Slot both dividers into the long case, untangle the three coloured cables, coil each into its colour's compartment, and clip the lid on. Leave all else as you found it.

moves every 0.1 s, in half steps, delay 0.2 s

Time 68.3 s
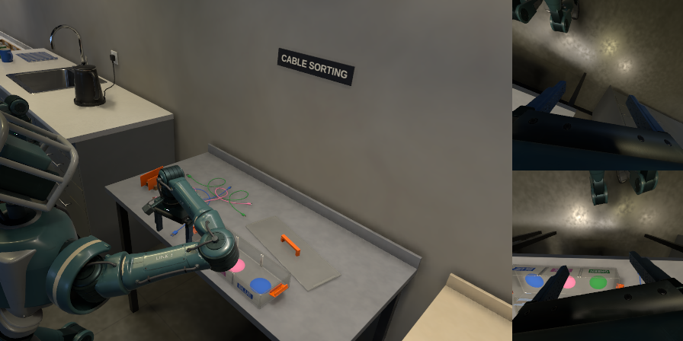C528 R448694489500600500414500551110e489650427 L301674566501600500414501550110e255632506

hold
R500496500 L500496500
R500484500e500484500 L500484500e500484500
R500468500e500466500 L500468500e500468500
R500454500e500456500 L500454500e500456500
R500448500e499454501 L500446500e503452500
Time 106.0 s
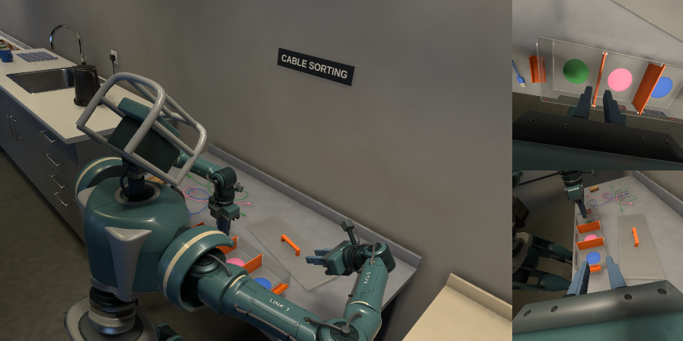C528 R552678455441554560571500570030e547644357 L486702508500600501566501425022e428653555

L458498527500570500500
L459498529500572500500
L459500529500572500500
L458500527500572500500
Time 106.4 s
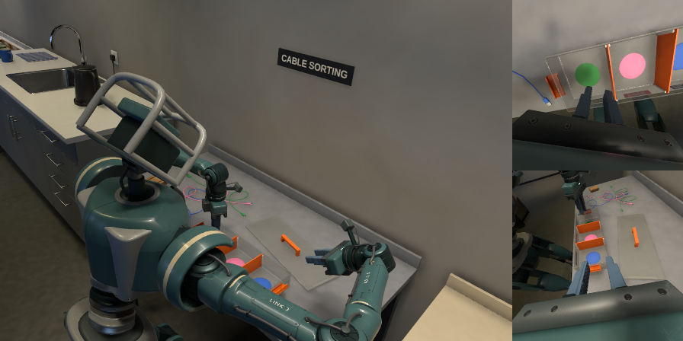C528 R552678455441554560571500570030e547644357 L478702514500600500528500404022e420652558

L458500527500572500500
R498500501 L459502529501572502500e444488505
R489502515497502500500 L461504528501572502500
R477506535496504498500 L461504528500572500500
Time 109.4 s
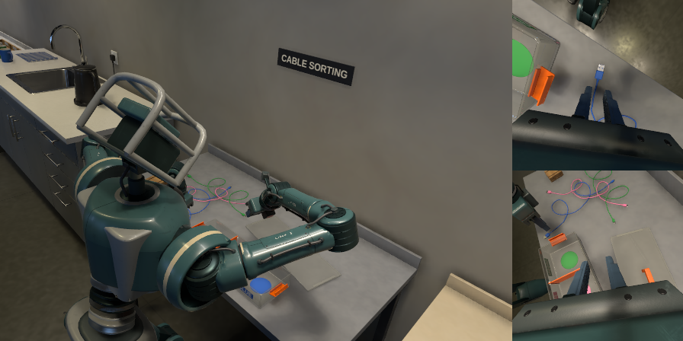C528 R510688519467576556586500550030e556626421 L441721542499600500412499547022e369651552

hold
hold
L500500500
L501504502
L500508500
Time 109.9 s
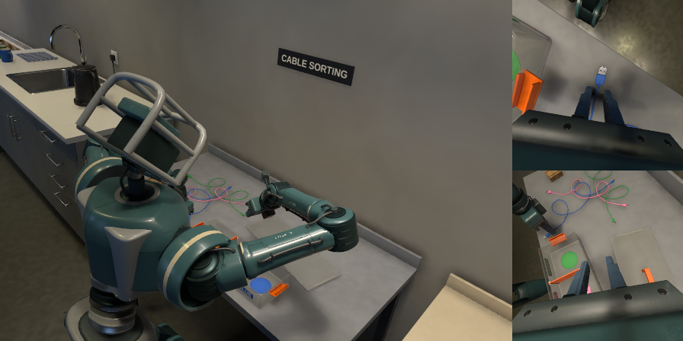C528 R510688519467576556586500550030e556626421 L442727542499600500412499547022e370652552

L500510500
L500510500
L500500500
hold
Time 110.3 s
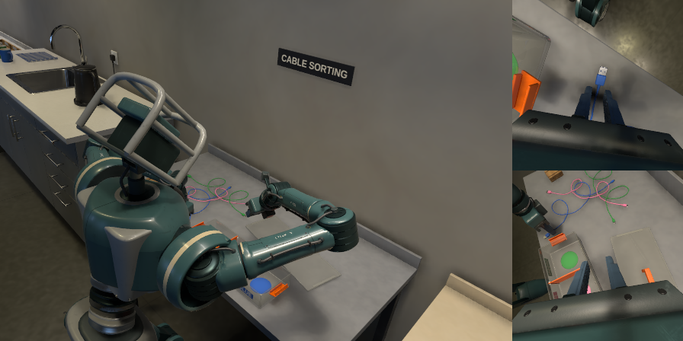C528 R510688519467576556586500550030e556626421 L442728543499600500412499547022e370653552

hold
hold
hold
hold
hold
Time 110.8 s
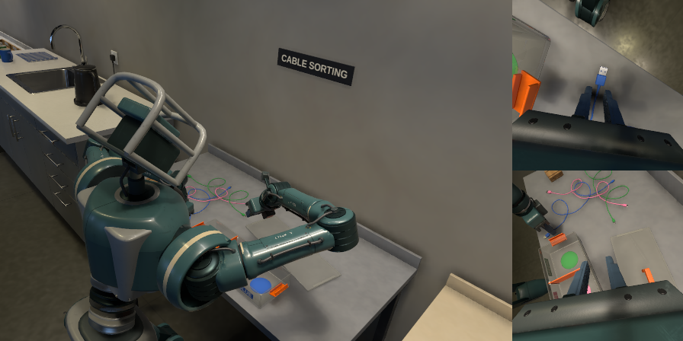C528 R510688519467576556586500550030e556626421 L442728543499600500412499547022e370653552

hold
L500500500500500500478
hold
hold
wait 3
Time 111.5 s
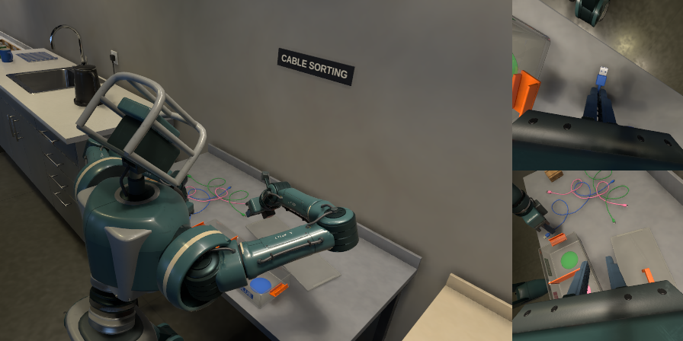C528 R510688519467576556586500550030e556626421 L442728543499600500412499547003e370653552

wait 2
L500476503499498498500
L502456506497494500500
L514454523490480501500
R498500501 L523466540482462500500
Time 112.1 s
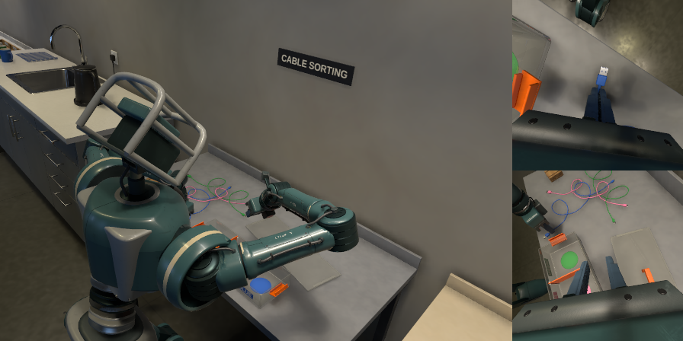C528 R511688519467576556586500550030e556626421 L442726543500600500411500546002e370652552

R486504512 L533478558475448498500
R467508523 L538488564472440497500
R442512540 L541494568470438499500
R424516553 L541496568470438499500
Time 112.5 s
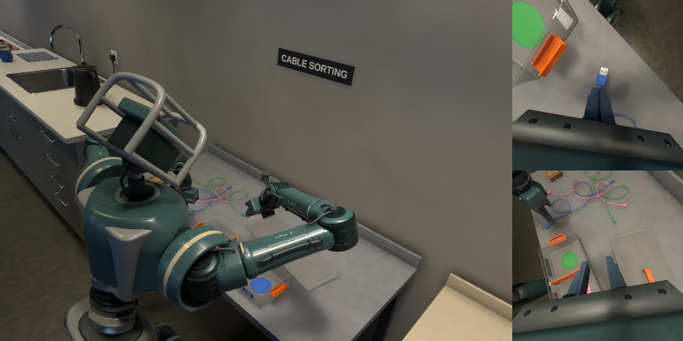C528 R509688520467576556586500550030e555626422 L446718550502599488403504523002e371651553

R411520562 L542494572470436499500
R408524564 L542496566469440497500
R415532566e436504592 L545504538461452491500
R426542564 L545514504453466484500
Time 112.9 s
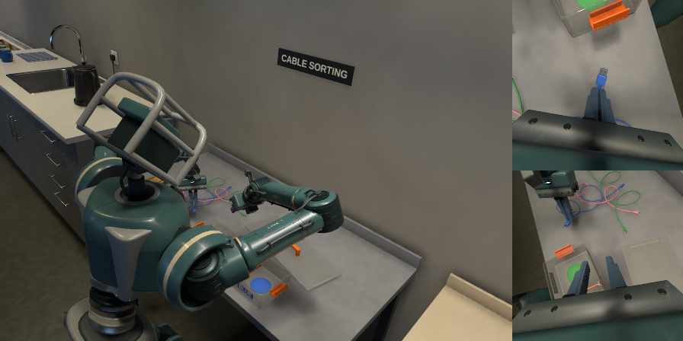C528 R495692530467576556586500550030e548624438 L455717565512594469403505475002e378653556

R443552560 L544518471451482479500
R460556552 L540516448454494476500
R477546538 L533508446465500480500
R486532524 L524502457476500486500
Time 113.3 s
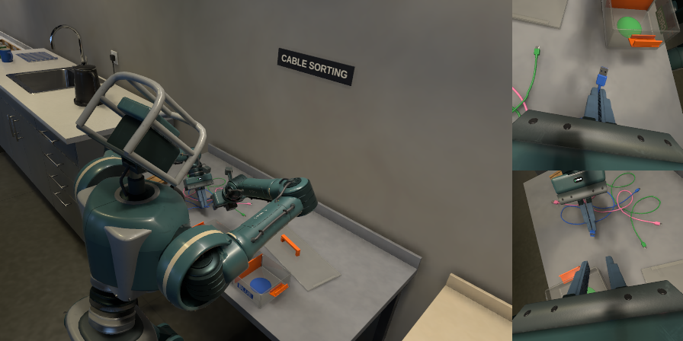C528 R478700544467577555586500551030e535628456 L464719567531578446413500450002e386659557

R495516512 L514498476488500492500e503504500
hold
hold
hold
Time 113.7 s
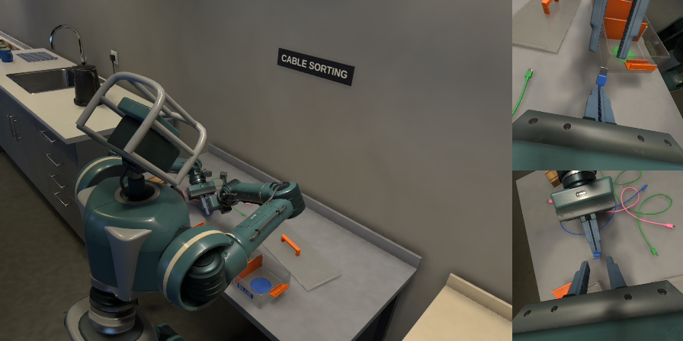C528 R475708550467576556586500550030e530635462 L470720558540562432414500450002e388664556

hold
R496512508500500500496
R492524515
R485532520
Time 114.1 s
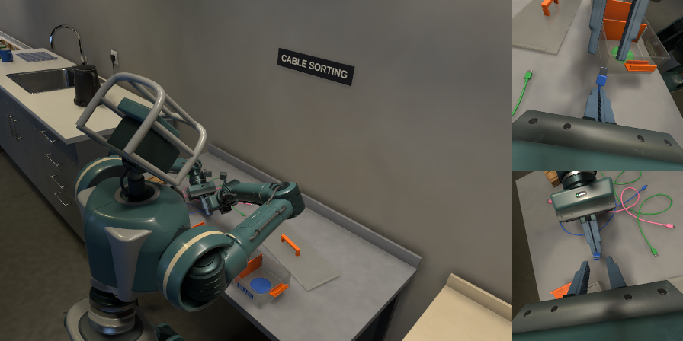C528 R475708550467576556586500550030e530635462 L470720558540562432414501450002e388663556

R484532521
R487528519
R490522513
R495512507
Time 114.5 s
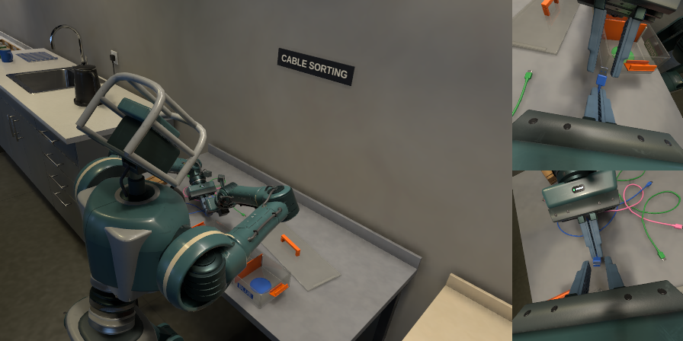C528 R472714553467576556586500550026e527640465 L470720558540562432414501450002e388663556

R497504503
hold
R500500500500500500473
hold
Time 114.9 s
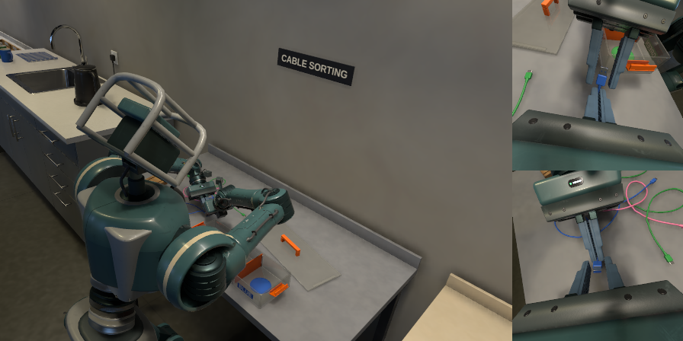C528 R471717555467576556586500550026e525643466 L470720558540562432414501450002e388663556

hold
hold
hold
hold
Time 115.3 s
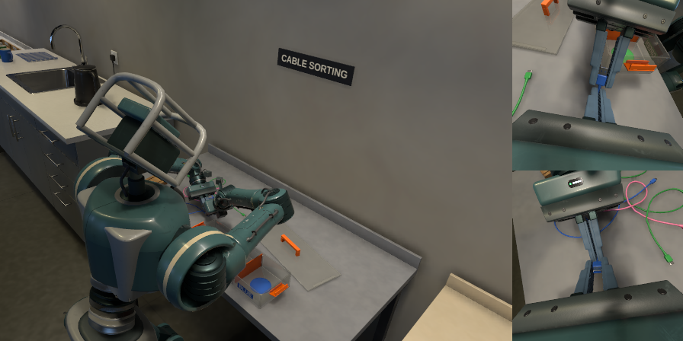C528 R471717555467576556586500550015e525643466 L470720558540562432414501450002e388663556

L500500500500500500510
L500500500500500500506
hold
hold
R505490493
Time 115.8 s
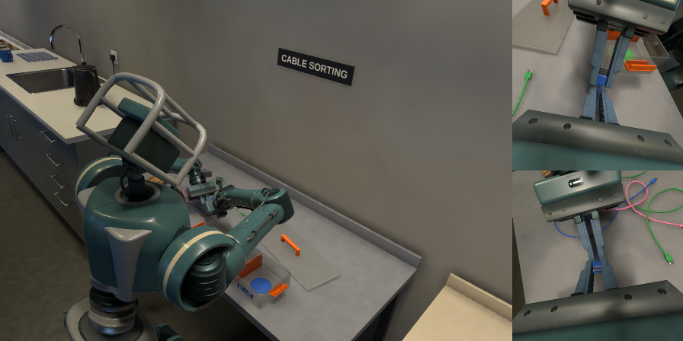C528 R471717555467576556586500550014e525643466 L470720558540562432413501450006e388663556

R513472481
R523450465e532446473 L500508500503500503500
R530434449 L502524499511500507500
R538422440501500502500 L502530499520498512500
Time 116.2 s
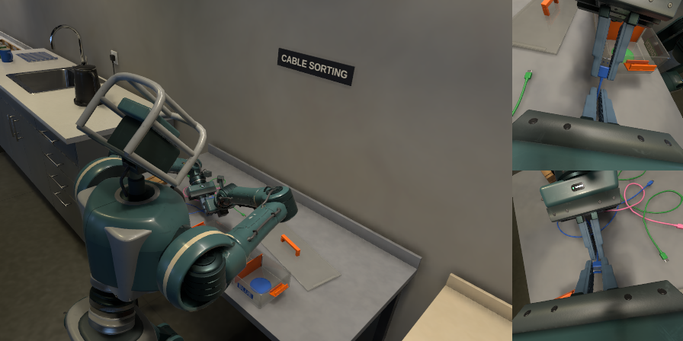C528 R472713553467576556586500550014e527641465 L470720558540562432414500450006e388663556

R541420437505500503500 L503526497527494517500
R545424436509498505500 L502516499529492520500
R548426436511498507500 L502508499531490521500
R553426435512498508500 L502504499531490521500
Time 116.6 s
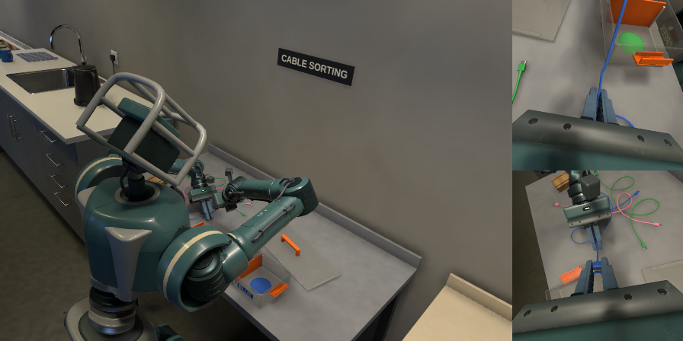C528 R481697540466574558587500550014e537627454 L470726558534575444415500448006e387662557

R554426437513498510500e553482398 L502502499529490520500
R554428437513498510500 L502502499529490520500
R552428438513498510500 L502502499528490521500
R554428437515498508500 L500502497523492518500
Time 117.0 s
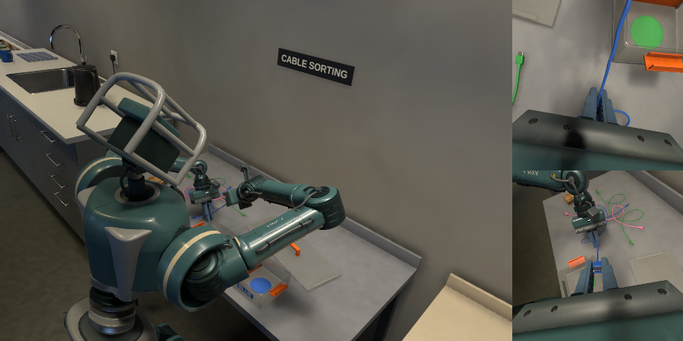C528 R492681527462566564586500551014e549620434 L471727557525590465419500442006e387658557

R554428437514498507500 L500500500516496510500
R553428435512498508500 L500500500509498505500
R554428434513500510500
R554430434513500510500
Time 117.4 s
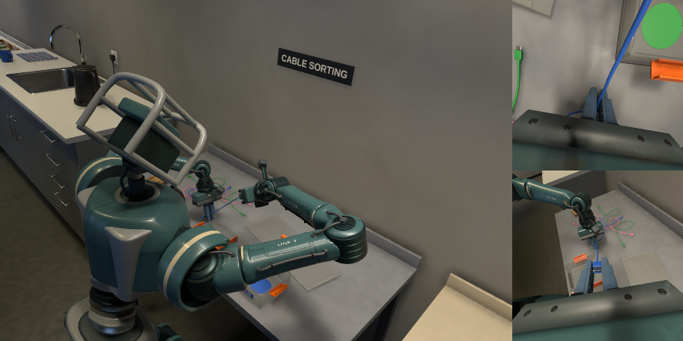C528 R503666513457557570585500552014e557624410 L471727557517597480422501438006e389655558

R554428434514498507500
R551430434512498508500
R553430432512500508500e482520416
R554430431512500508500e477514423
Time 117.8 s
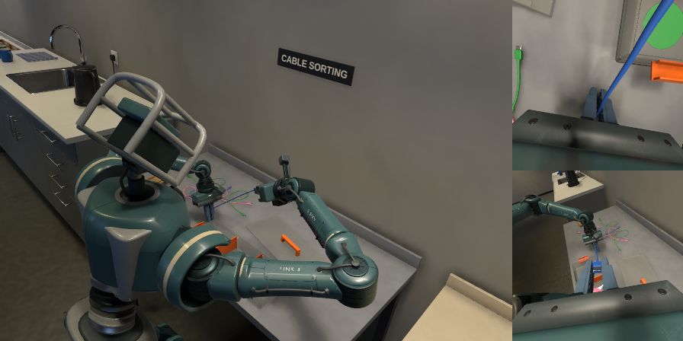C528 R515650499454547575585500552014e558631388 L471727557516597481422501438006e389655558

R553430432512500505500
R553432432511500507500
R554432431511500507500
R553432430511500507500
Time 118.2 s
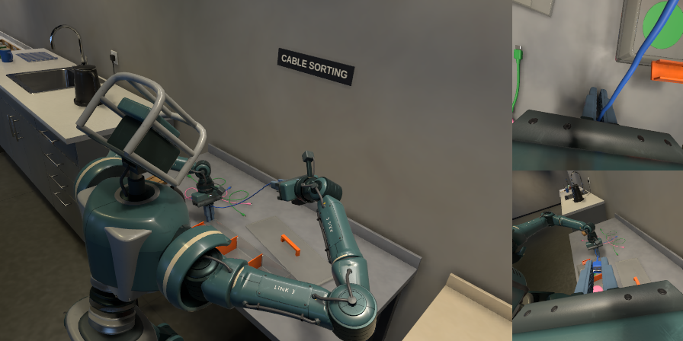C528 R526636484452538579586500552014e554635371 L471727557516597481422500438006e389655558

R553434430511500507500
R553432427511500507500
R552434428511502507500
R552434428509502505500
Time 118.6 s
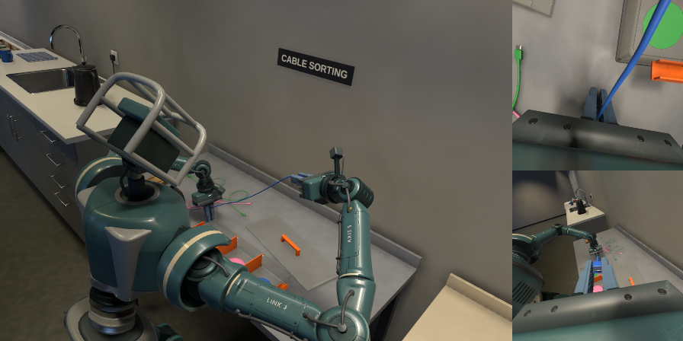C528 R538622469451530582586500551014e549638360 L471727557516597481422500438006e389655558

R552436428509502505500
R553434430509500505500
R553434427509500505500
R553434427511502507500
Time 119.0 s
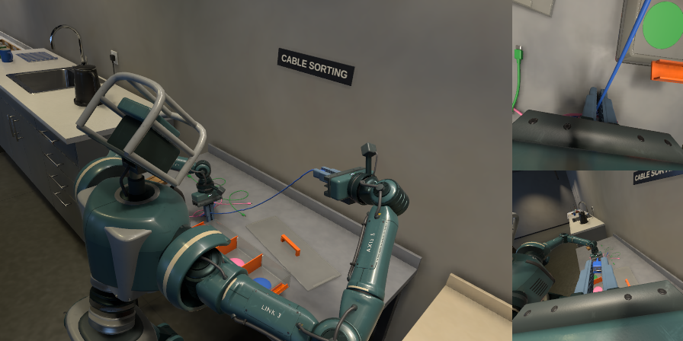C528 R549608454451522585587500550014e545639355 L471727557516597481422500438006e389655558

R553432427511502507500
R555430425511502507500
R552436428509502505500e507478515
R545446439509502505500
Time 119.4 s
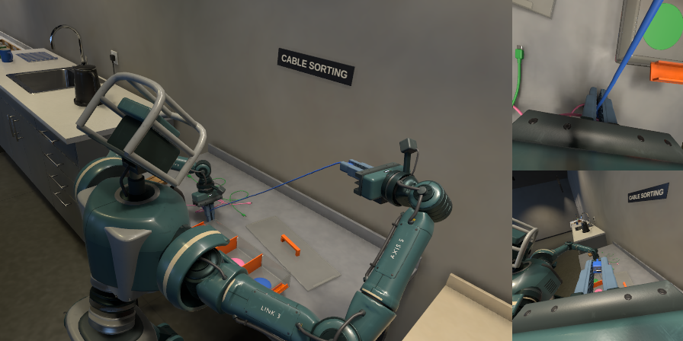C528 R560593438451514586587500550014e545638355 L471727557516597481422501438006e390655558

R531460456
R519476476503500503500
R508490491
hold
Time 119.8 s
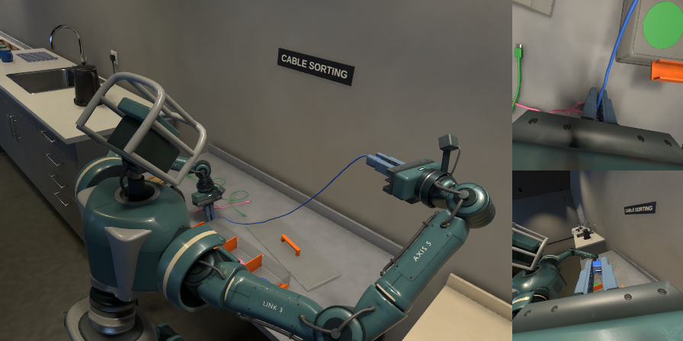C528 R569583427451508587587500549014e547634358 L471727557516597481422500438006e389655558

R500500500 L500500500
L500500500500500500495
hold
hold
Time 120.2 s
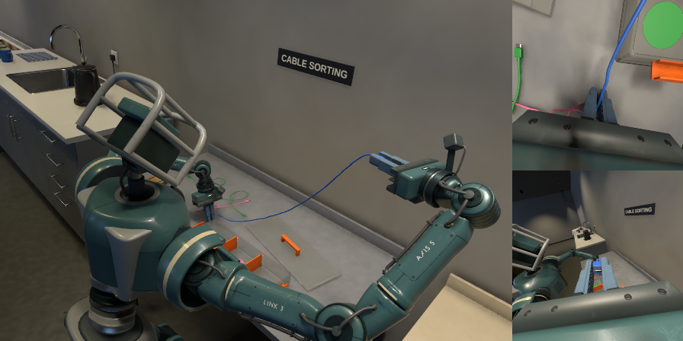C528 R569583426451507587587500549014e548633359 L471727557516597481422500438006e389655558

hold
hold
hold
hold
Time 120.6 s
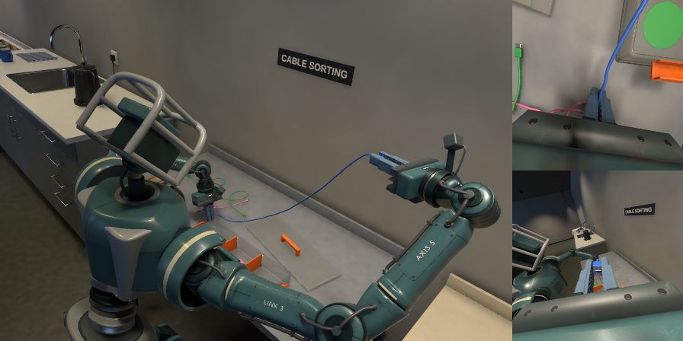C528 R569583426451507587587500549014e548633359 L471727557516597481422500438003e389655558

hold
hold
hold
hold
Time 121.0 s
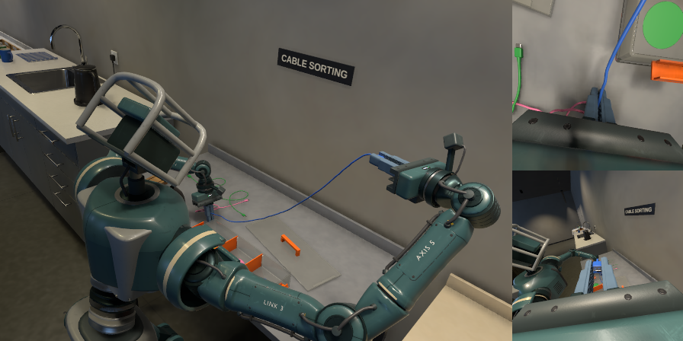C528 R569583426451507587587500549014e548633359 L471727557516597481422500438003e389655558

hold
hold
hold
hold
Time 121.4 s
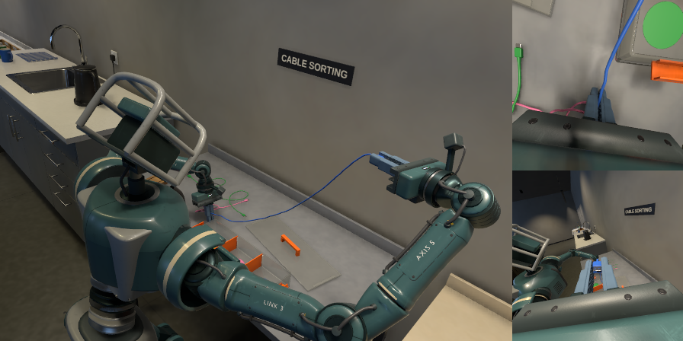C528 R569583426451507587587500549014e548633359 L471727557516597481422500438003e389655558

hold
hold
hold
hold
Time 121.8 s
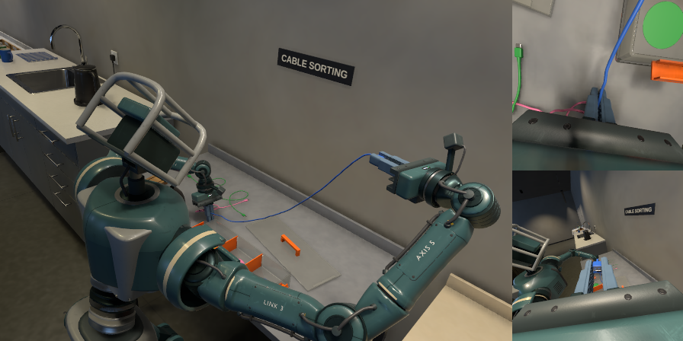C528 R569583426451507587587500549014e548633359 L471727557516597481422500438003e389655558

hold
hold
hold
hold
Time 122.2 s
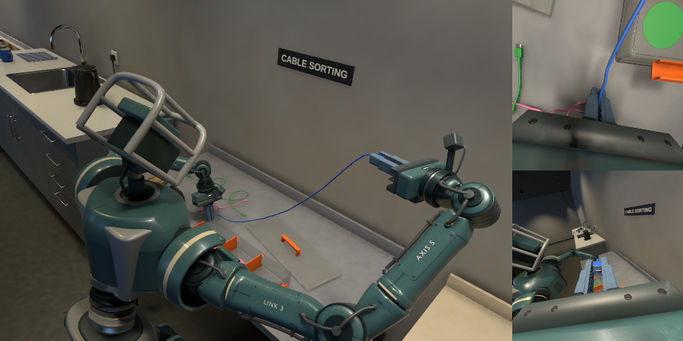C528 R569583426451507587587500549014e548633359 L471727557516597481422500438003e389655558

hold
hold
hold
hold
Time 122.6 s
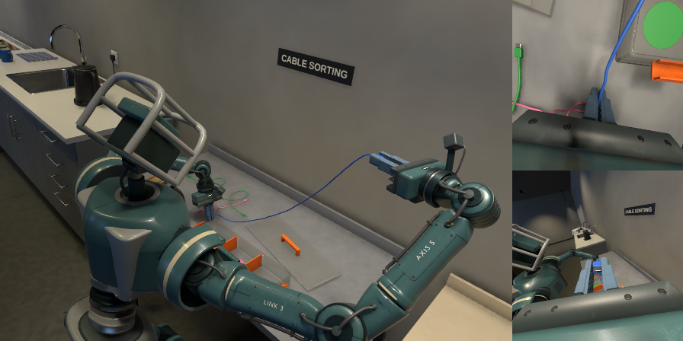C528 R569583426451507587587500549014e548633359 L471727557516597481422500438003e389655558

hold
hold
hold
hold
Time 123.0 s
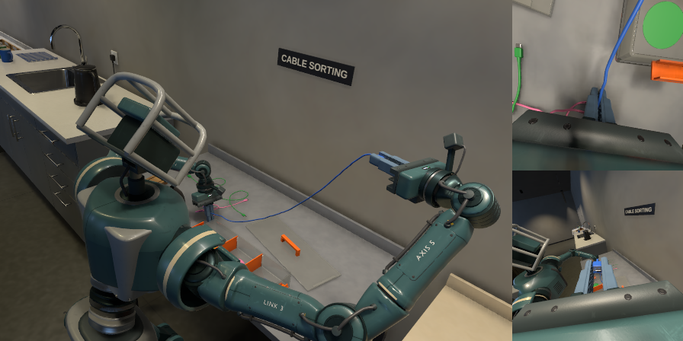C528 R569583426451507587587500549014e548633359 L471727557516597481422500438003e389655558

hold
hold
hold
hold
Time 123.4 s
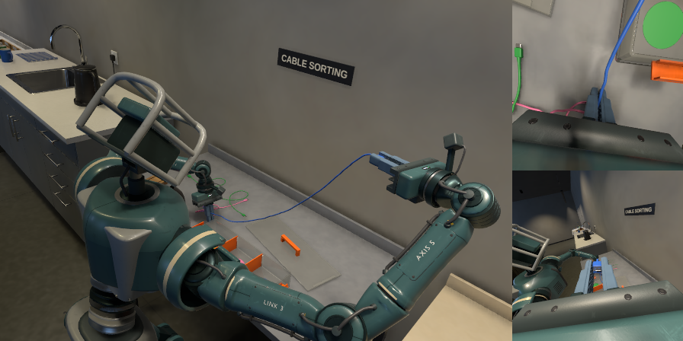C528 R569583426451507587587500549014e548633359 L471727557516597481422500438003e389655558

hold
hold
hold
hold
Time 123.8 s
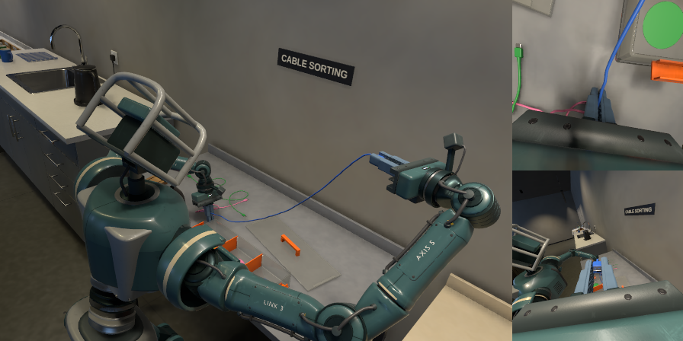C528 R569583426451507587587500549014e548633359 L471727557516597481422500438003e389655558

hold
hold
hold
hold
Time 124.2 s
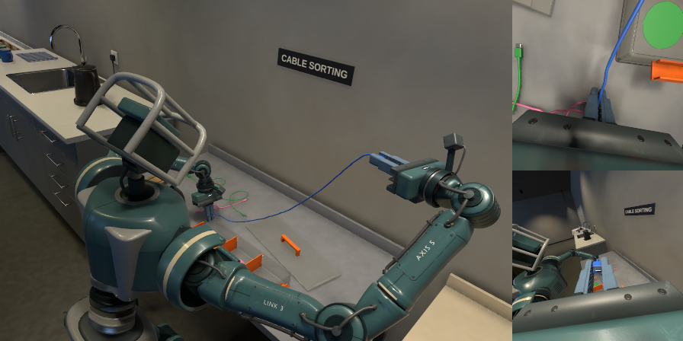C528 R569583426451507587587500549014e548633359 L471727557516597481422500438003e389655558

hold
hold
hold
hold
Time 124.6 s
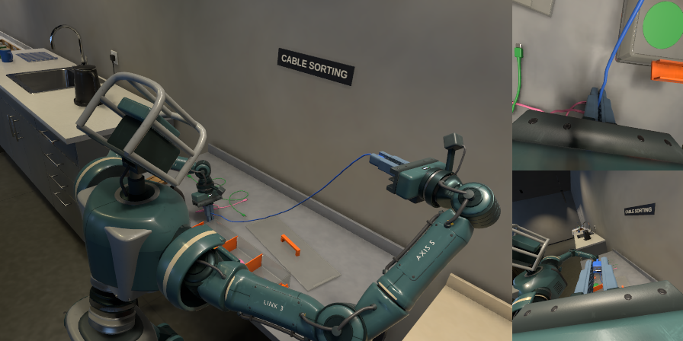C528 R569583426451507587587500549014e548633359 L471727557516597481422500438003e389655558

hold
hold
hold
R501500517 L500484500489502493500
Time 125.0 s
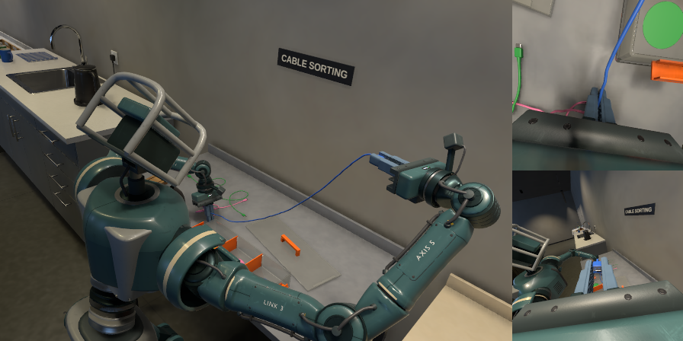C528 R569583426451507587587500549014e548633359 L471727557516597481422500438003e389655558

R502500537 L500466497477504488500
R503500560 L499446496463506481500
R505500574 L499432493454508476500
R504500580 L498420494450508474500
